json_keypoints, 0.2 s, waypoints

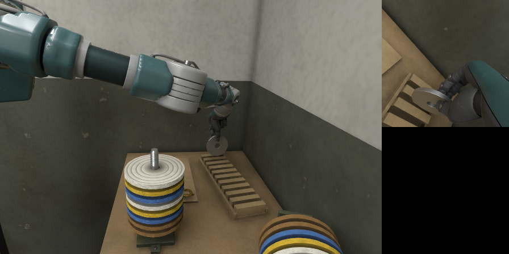R 685 -3 145, 17 -6 -98, 28 96 -1, 2, tips 15 38 124, 24 56 125, 6 56 125, -10 41 57, -21 41 53. Base. Camera 135 -718 527, 48 80 -36, 86 -50 4
{"arm": {"points": [664.4, 3.8, 263.0, 681.5, -14.2, 145.1, 687.7, 7.3, 144.8], "thumb": [15.1, 38.4, 123.9], "index": [23.6, 56.0, 125.2], "middle": [5.9, 55.6, 125.5], "ring": [-9.6, 41.0, 57.4], "little": [-21.4, 40.6, 52.6]}, "base": [0.0, 0.0, 0.000]}

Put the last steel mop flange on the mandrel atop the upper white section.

{"arm": {"points": [667.7, -3.8, 289.3, 663.5, -26.9, 171.1, 672.5, -8.7, 169.0], "thumb": [17.8, 62.6, 113.1], "index": [21.6, 44.7, 120.3], "middle": [5.3, 43.6, 119.3], "ring": [-9.6, 41.2, 56.8], "little": [-21.4, 41.6, 50.6]}, "base": [-0.1, 0.0, 0.000]}
